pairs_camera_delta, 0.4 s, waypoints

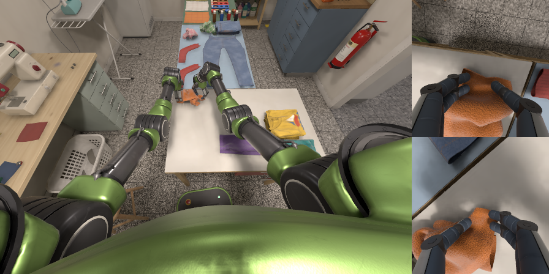R -39 -288 943, -3 44 90, 86 47 -20, 30, tips 0 -24 146, 12 23 147, -12 23 147. L -179 -277 941, 0 47 88, -6 -88 47, 36, tips 0 27 146, 12 -26 147, -12 -26 147. Base. Head -9 63. Camera 1558, 0 -45 -89

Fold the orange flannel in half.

R: position x=+0 y=+3 z=+5 grip=+1 thumb thumb_x=+0 thumb_y=+0 thumb_z=+0 index index_x=+0 index_y=+1 index_z=+0 middle middle_x=+0 middle_y=+1 middle_z=+0 | L: position x=+0 y=+3 z=+6 thumb thumb_x=+0 thumb_y=+0 thumb_z=+0 index index_x=+0 index_y=+0 index_z=+0 middle middle_x=+0 middle_y=+0 middle_z=+0 | base forward=+0 left=+0 turn_left=+0.0
